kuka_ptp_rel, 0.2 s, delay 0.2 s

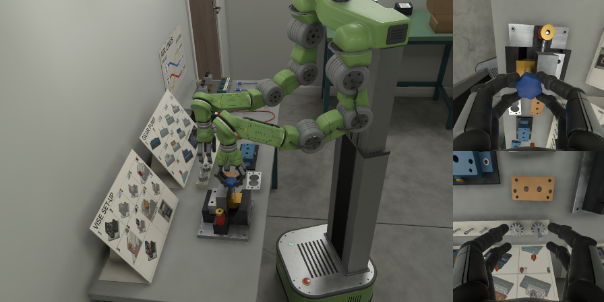R joints -15 3 56 46 132 132 77, 542 -76 136, 1 0 -100, 35 94 0, 64, tips 19 -40 147, 18 40 147, -18 40 147, -18 -40 147. L joints -3 -15 70 60 66 -155 -130, 488 177 187, 0 0 -100, 95 -32 0, 26, tips 21 20 145, 18 -22 146, -18 -19 145, -18 21 145. Torso joints 832. Base. Camera 667 1356 1196, -11 -80 -59, -98 19 -7

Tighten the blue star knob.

R: PTP_REL {A1 0.00, A2 -0.07, A3 0.06, A4 0.04, A5 -0.03, A6 0.03, A7 -0.02}
R: GRIP(64.3)
L: PTP_REL {A1 -0.01, A2 0.00, A3 0.20, A4 -0.16, A5 0.16, A6 -0.14, A7 -0.03}
L: GRIP(30.5)
L: SET_thumb({thumb_x 0.3, thumb_y 1.7, thumb_z 0.2})
L: SET_index({index_x 0.0, index_y -1.6, index_z 0.6})
L: SET_middle({middle_x 0.0, middle_y -1.4, middle_z 0.5})
L: SET_ring({ring_x 0.0, ring_y 1.9, ring_z 0.4})
